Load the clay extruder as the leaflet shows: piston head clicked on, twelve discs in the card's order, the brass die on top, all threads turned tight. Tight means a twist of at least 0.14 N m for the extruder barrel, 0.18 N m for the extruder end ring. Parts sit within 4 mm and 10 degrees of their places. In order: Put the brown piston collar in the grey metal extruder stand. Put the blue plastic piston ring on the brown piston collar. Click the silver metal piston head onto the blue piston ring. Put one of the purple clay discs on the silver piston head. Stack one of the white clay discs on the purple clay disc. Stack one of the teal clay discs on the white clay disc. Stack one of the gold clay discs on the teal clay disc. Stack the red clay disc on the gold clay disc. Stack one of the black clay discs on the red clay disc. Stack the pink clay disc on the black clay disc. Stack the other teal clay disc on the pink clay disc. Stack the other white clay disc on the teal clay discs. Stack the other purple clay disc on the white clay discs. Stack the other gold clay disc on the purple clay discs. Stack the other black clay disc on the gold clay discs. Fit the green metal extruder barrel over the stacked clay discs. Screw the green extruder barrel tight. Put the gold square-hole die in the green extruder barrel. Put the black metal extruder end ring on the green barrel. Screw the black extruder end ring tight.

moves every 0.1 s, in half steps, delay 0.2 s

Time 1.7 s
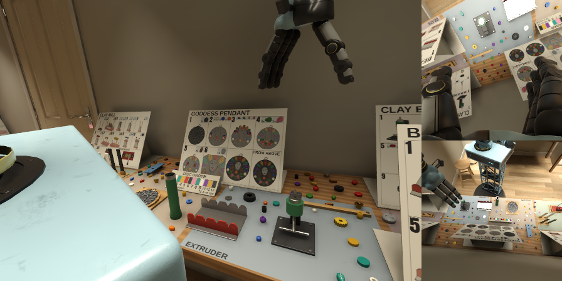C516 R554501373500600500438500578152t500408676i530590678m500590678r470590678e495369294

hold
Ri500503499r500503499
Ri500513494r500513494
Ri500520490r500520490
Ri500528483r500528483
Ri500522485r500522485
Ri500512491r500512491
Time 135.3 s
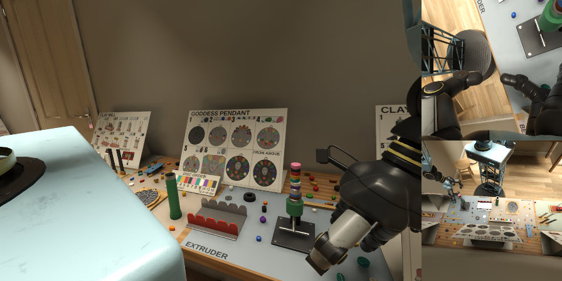C516 R540571314453588512572530562031t500472658i530624657m500526660r470625657e537400309

R500512500
R500512500
R500510500
R500512500
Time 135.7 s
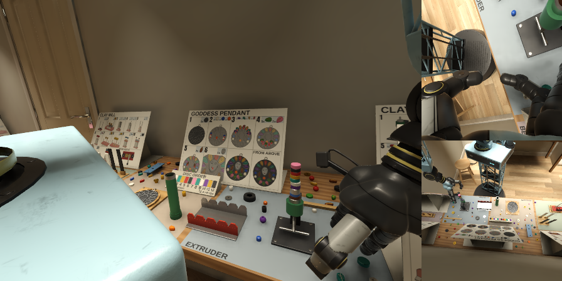C516 R540573314453588511572530562031t500472658i530624657m500526660r470625657e538401310

R500512500
R500512500
R500512500
R500508500
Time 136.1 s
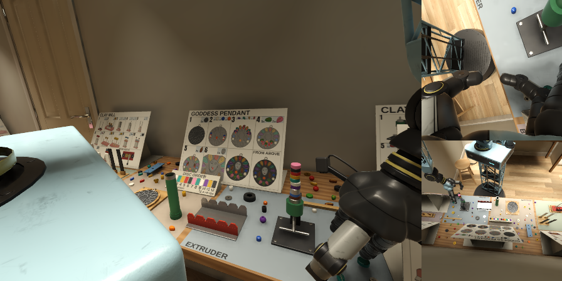C516 R540576314453588511572530562031t500472658i530624657m500526660r470625657e540403310

R500504500
R500504500
hold
R502504499r500501499
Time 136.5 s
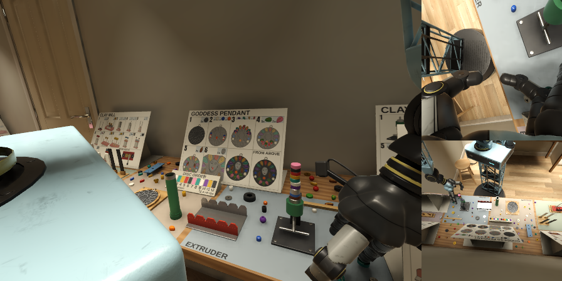C516 R540577314453588511572530562031t500472658i530624657m500526660r470625657e541405310

R500504500
R500504500
R500504500
R500506500r500499501
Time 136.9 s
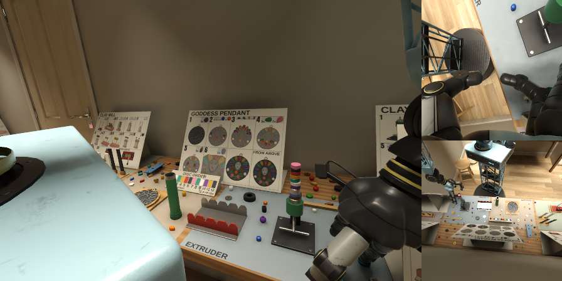C516 R540578314454588512572530563031t500472658i530624657m500526660r470626656e542405310

R500506500r500498501
R500498500r500498502
Rr500497502
Rr500497502
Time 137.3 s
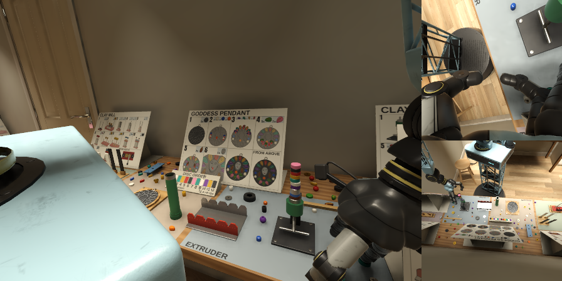C516 R540578314455588512572529563031t500472658i530624657m500526660r470626655e542405310

Rr500498502
Rr500497503
Rr500498502
R500502500
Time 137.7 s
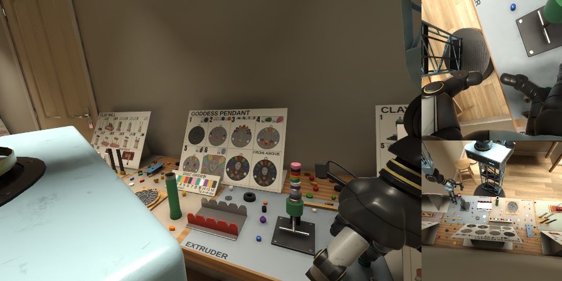C516 R540578314454588512572529563031t500472658i530624657m500526660r470625656e542405310

R500506500r500498502
R497506503
R495504507
R492504512
R490504516
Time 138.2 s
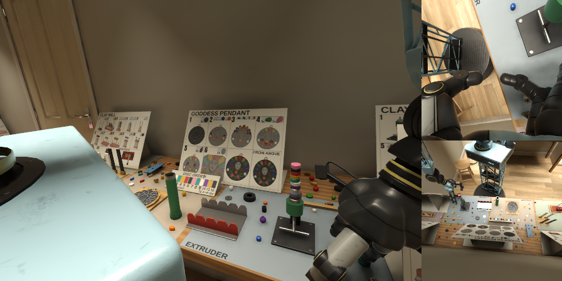C516 R540578314455588512572529563031t500472658i530624657m500526660r470625656e542405309

R488502517
R487502519
R487502519
R487502519
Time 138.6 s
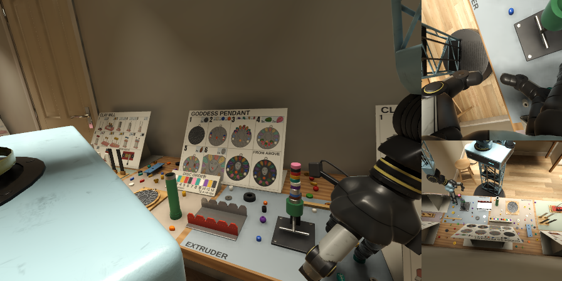C516 R539578316455588512573529562031t500472658i530624657m500526660r470626656e541405311

R488502517r500496503
R490502516
R492502512r500496503
Rr500496503
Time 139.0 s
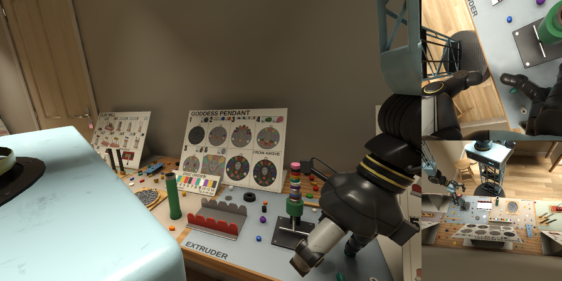C516 R537578320455588512573529562031t500472658i530624657m500526660r470626656e540404312

R496500501r500495505
R497494500r500494505
R497486500r500495504
R498476501r500498502
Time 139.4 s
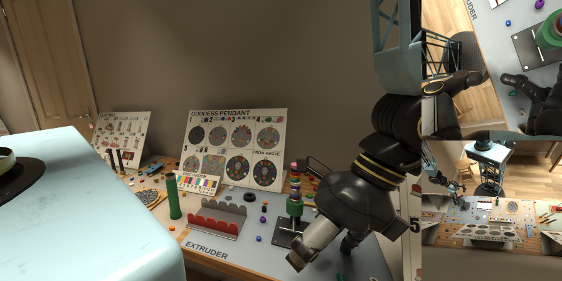C516 R536578321455588512573529562031t500472658i530624657m500526660r470625657e539404313

R500470500r500503498
R500472500r500504497
R500480500
Rr500502498
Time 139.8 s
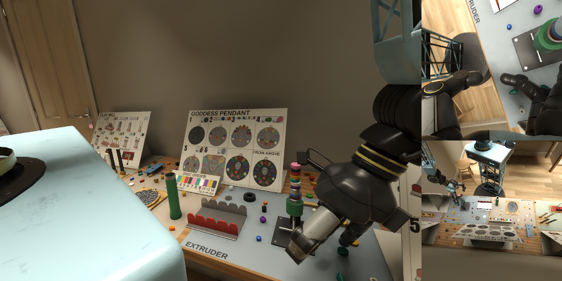C516 R536574321454588512572530562031t500472658i530624657m500526660r470622659e536401313

R500498500
hold
hold
R500484500
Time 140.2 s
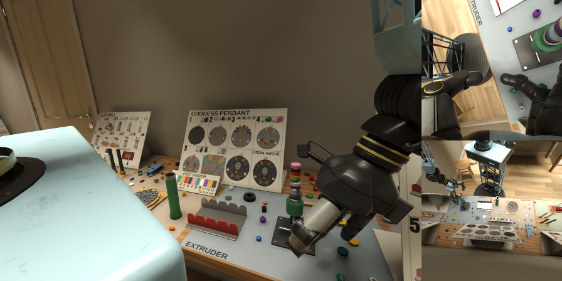C516 R536571321453588511572530562031t500472658i530624657m500526660r470624657e535399312

R504468502499498498500
R514458507499488493500
R523458515498478486500
R536466522498466478500e439468527
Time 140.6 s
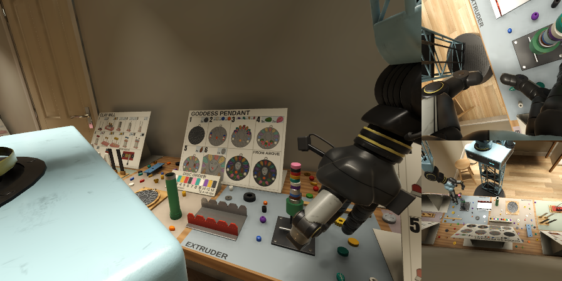C516 R536567322454588511572530563031t500472658i530624657m500526660r470625657e532397312

R543474527497456474500
R548486530499450470500
R553496529504448468500
R553512526509446467500
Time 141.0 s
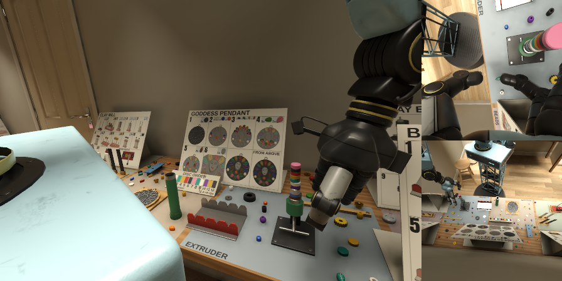C516 R544560326467594500557520580031t500472658i530624657m500526660r470625657e521390316

R551528527510444468500
R547550526513448471500
R542568522514456476500
R530576511512470483500
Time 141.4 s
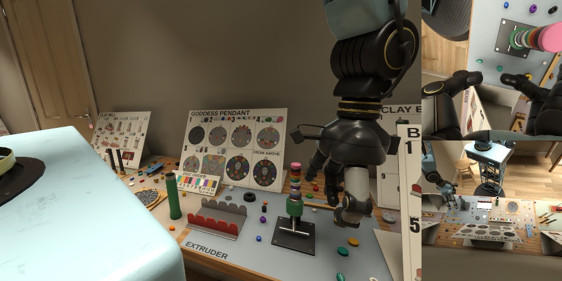C516 R556564332489599497525505597031t500472658i530624657m500526660r470625657e517389318

R516572507507482489500
R505558503503492495500
R503542500
R502522499
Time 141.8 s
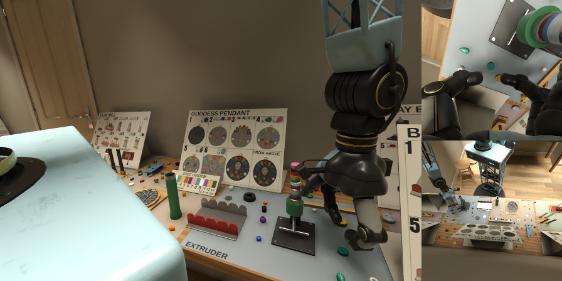C516 R561580335499600502505498600031t500472658i530624657m500526660r470625657e531400318

R499508498502500499500
hold
hold
hold
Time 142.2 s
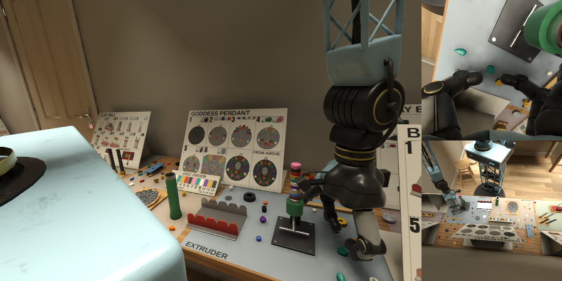C516 R561583335500600503505497600031t500472658i530624657m500526660r470625657e534402318

R501504502
R503508500
R503512500
R502512499
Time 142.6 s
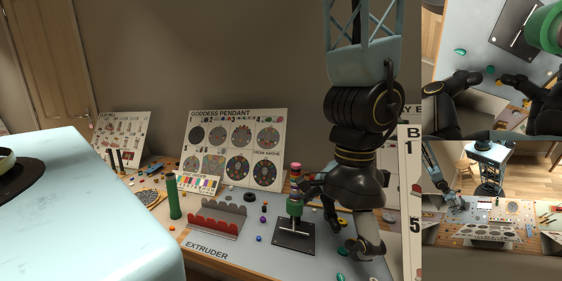C516 R561583335500600503505497600031t500472658i530624657m500526660r470625657e534402317

R502512499
R500512500
R500512500
R500510500
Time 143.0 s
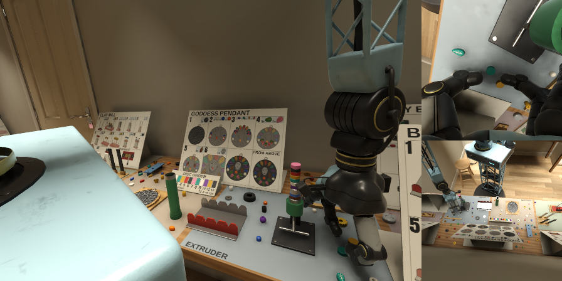C516 R562586335500600503505497600031t500472658i530624657m500526660r470625657e537405318

R500510500
R500512500
R500512500
R500512500
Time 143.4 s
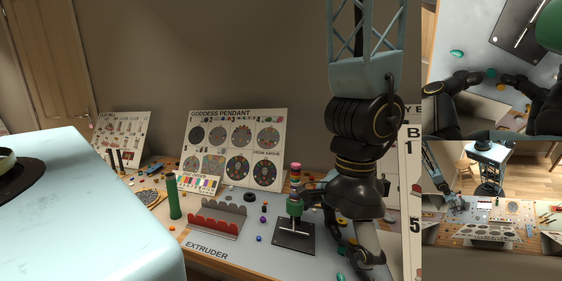C516 R562588335500600503505497600031t500472658i530624657m500526660r470625657e538406318

hold
hold
hold
Rt500502500m500498500
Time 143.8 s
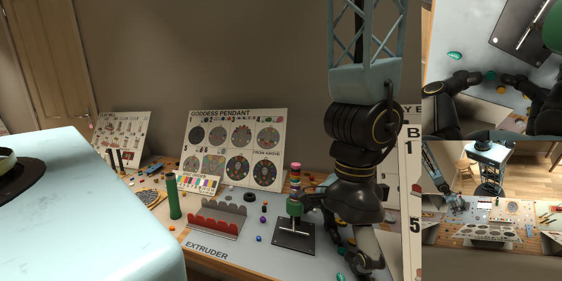C516 R562590335500600503505497600031t500472658i530624657m500526660r470625657e539408319

Rt500505500m500495500
hold
R500500500t500504500m500495500
Rt500503500m500495500
Rt500503500m500495500
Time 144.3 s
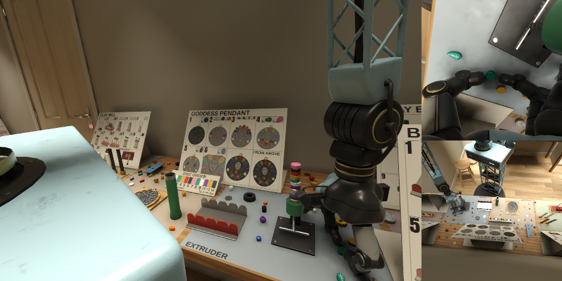C516 R562590335500600503505497600021t500476658i530624657m500521660r470625657e539408319

Rt500503500m500495500
Rt500504499m500495500
Rt500504499m500495500
Rt500500499m500499499r500499501
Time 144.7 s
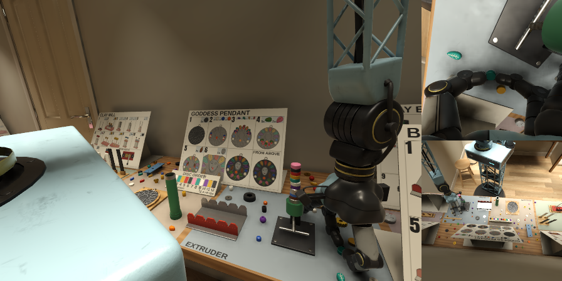C516 R562590335500600503505497600013t500479658i530624657m500516660r470625657e539408319

Rt500500499i500495504m500498498r500494505
Ri500493505r500493506
R500498500t500502499i500493506m500497499r500493506
R500486500i500495504r500492506
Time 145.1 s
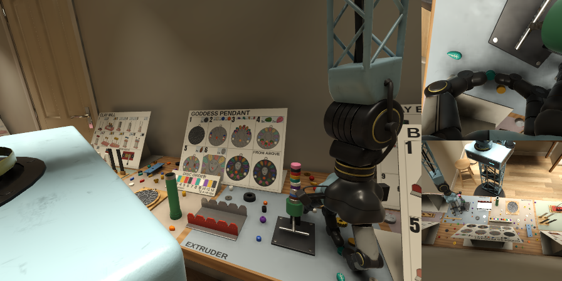C516 R562590335500600503505497600012t500479658i530620660m500515659r470621660e539408319

R500470500i500496503
R498448501i500494504m500497499
R497432503i500495504r500497502
R494416502500502500500e433436488
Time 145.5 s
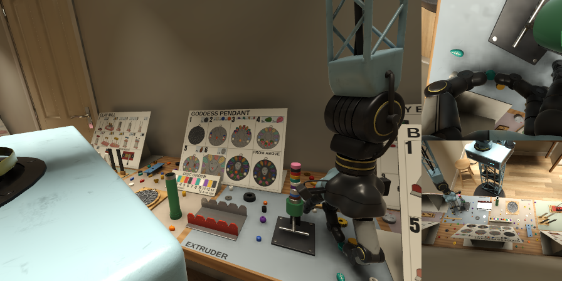C516 R562586335500600503505497600012t500479658i530615664m500515660r470613666e537405318

R493404504500504500500e422430487
R488394507500508500500e409426485
R482386510498510501500e399426482
R474386516498516501500e391432481
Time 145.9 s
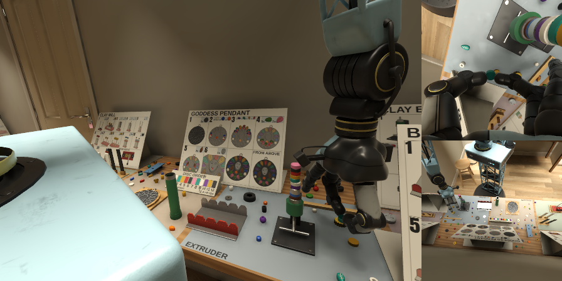C516 R560565336501600504508496600012t500479658i530611668m500515660r470611667e520388314

R467390522498520501500e390438480
R456406529498526501500e398450483
R449424532498530501500e409462487
R446454535500532503500e431476498
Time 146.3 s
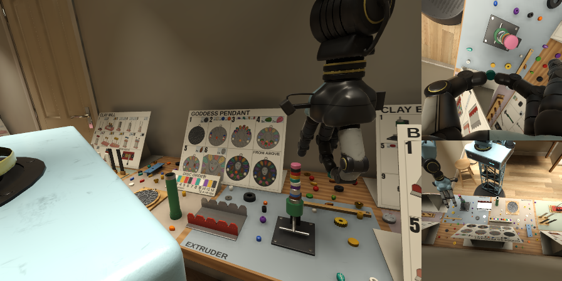C516 R555544339501600504519496598012t500479658i530611668m500515660r470611667e503378310

R447480533500532503500
R461502525498524501500
R474512516500516500500
R488512507
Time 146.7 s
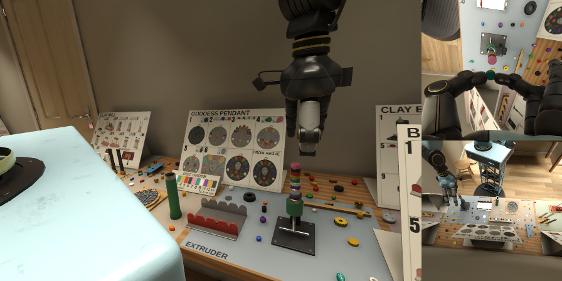C516 R543536346502600503542496591012t500479658i530611668m500515660r470611667e486372310

hold
hold
hold
R500508500
R498516501
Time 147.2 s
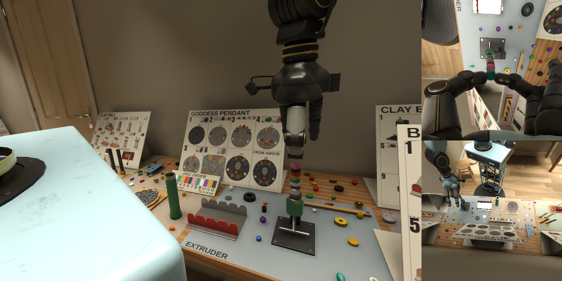C516 R542538347502600503545496589012t500479658i530611668m500515660r470611667e486372311

R498518501
R500514503
R500512500
R502510499
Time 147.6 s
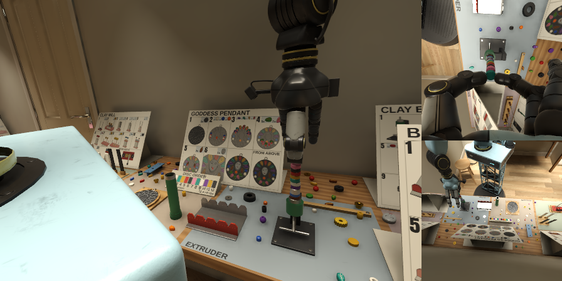C516 R542540347502600503545496589012t500479658i530611668m500515660r470611667e487373312

R502506499
R500504500
hold
Rt500502500m500496498
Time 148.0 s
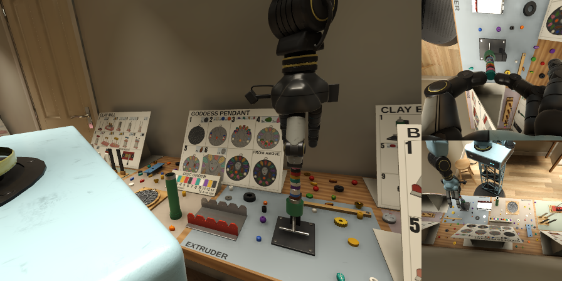C516 R542542347502600503545496589012t500479658i530611668m500515660r470611667e489374314

hold
hold
hold
R500498500t500501500m500498499
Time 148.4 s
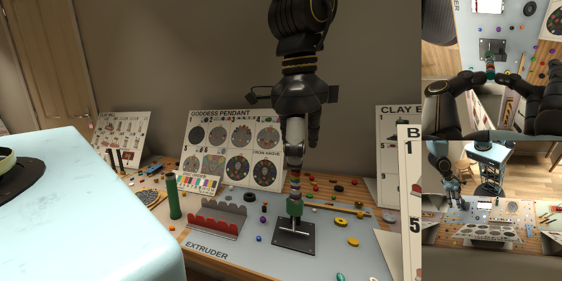C516 R542543347502600504545496589012t500479658i530611668m500514660r470611667e489374314

Rt500500499m500501500
Rt500499500
R500498500
R498486501t500497500i500503498m500504500r500503498
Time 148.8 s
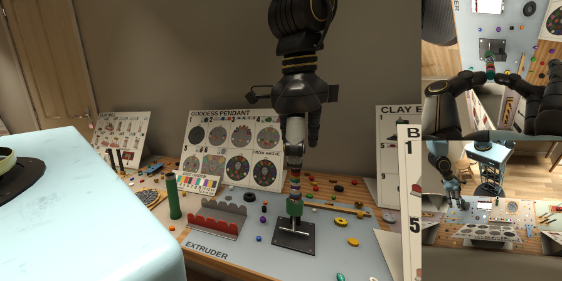C516 R542542347502600504545496589012t500479658i530611668m500515660r470611667e489374314

R493470504t500495500i500508494m500507500r500508494
R476460515498498501500t500492500i500510492m500510500r500510492
R456458529498494501500t500495500i500509492r500509493
R431470545500490500500i500507495r500506495
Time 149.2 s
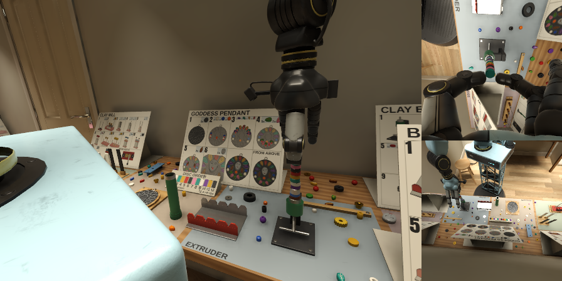C516 R541540348502600504545496589018t500477658i530614666m500518660r470614665e487373312

R411484559500488500500r500504497
R397502567500488500500i500503498
R393514571500488500500r500501499
R393524571500486500500
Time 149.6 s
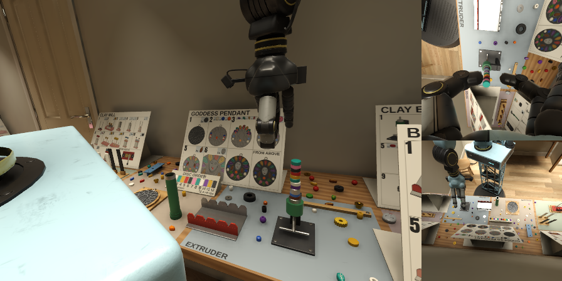C516 R525533358502600503538496592030t500472658i530624657m500526660r470624657e475369310

R393526571501486502500
R394532570501486502500r500503497e461518550
R396536569501488502500
R396538568501488502500
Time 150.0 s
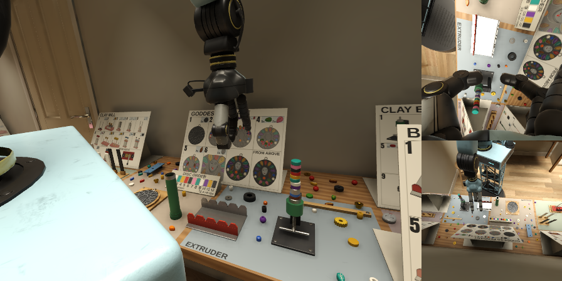C516 R506537371502600503530497595031t500472658i530625657m500526660r470622660e469371316

R396540569501488502500
R397542567501486502500
R396542568501486502500
R397544567501488502500
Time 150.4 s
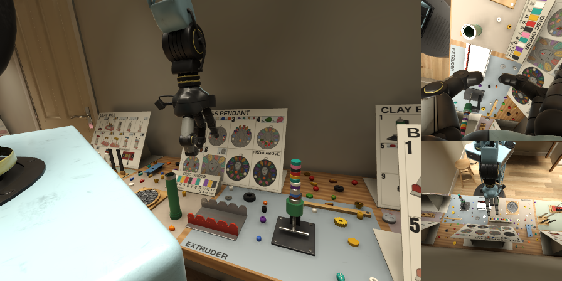C516 R484545385501600503522497598031t500472658i530625657m500526660r470622659e460376328

R399546566501488502500
R399548566501486502500
R399548566503486500500e441550554
R399548566503488500500e436552551
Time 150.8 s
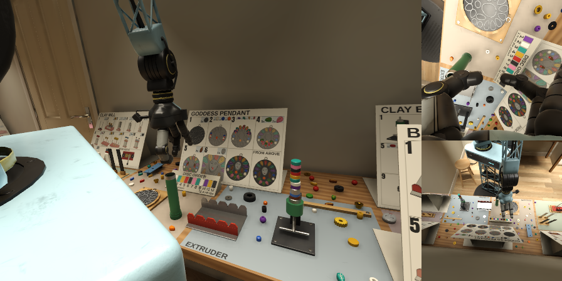C516 R459556401501600503512497599031t500472658i530625657m500526660r470622659e447387344

R400550565503488500500
R402552566501488502500
R403552565501488502500
R406550562501488502500
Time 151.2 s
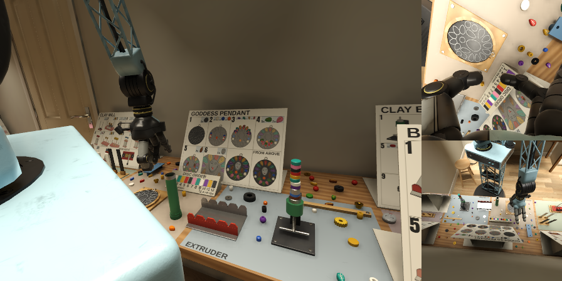C516 R438567415500600503502497600031t500472658i530625657m500526660r470622659e434399355

R414548556503488500500
R430542548503490500500
R443536537
R461528528501496502500
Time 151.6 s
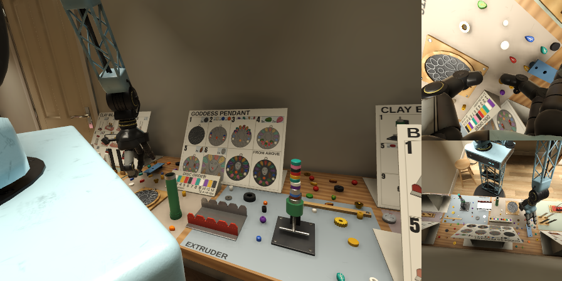C516 R421576426500600502495498600031t500472658i530625657m500526660r470622659e426409361

R473520517
R486510509503498500500
R497502503
hold
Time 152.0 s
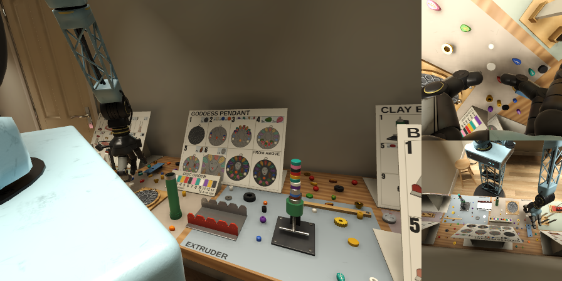C516 R412583432500600502491498600031t500472658i530625657m500526660r470622659e420417365

hold
hold
hold
R502502499
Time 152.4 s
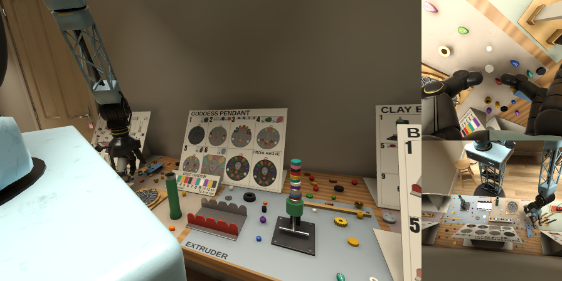C516 R411583433500600504491496600031t500472658i530625657m500526660r470622659e420418365

R502506499
R500510497
R500512497
R500512497
R502512499
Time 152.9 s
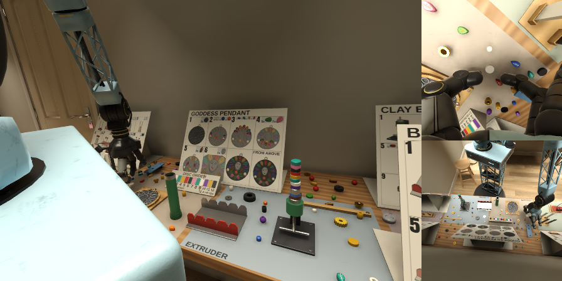C516 R411584432500600504491496600031t500472658i530625657m500526660r470622659e420418366

R500512500
R500512500
R500510500
R500510500
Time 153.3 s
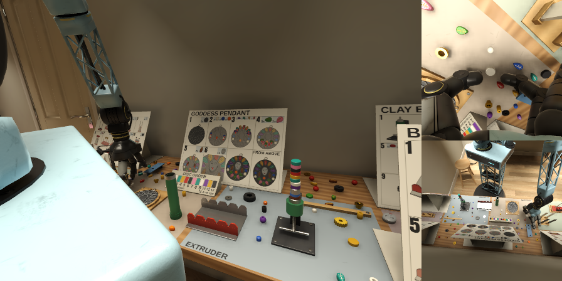C516 R411587432500600504491497600031t500472658i530625657m500526660r470622659e420420367

R500510500
R500512500
R502510499
hold
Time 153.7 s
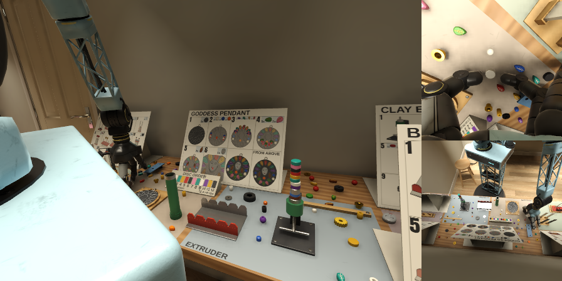C516 R411589432500600504491496600031t500472658i530625657m500526660r470622659e419422368

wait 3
Rt500502500m500499500r500503497
Rt500505500m500495500
hold
Rt500504500m500495500r500503497
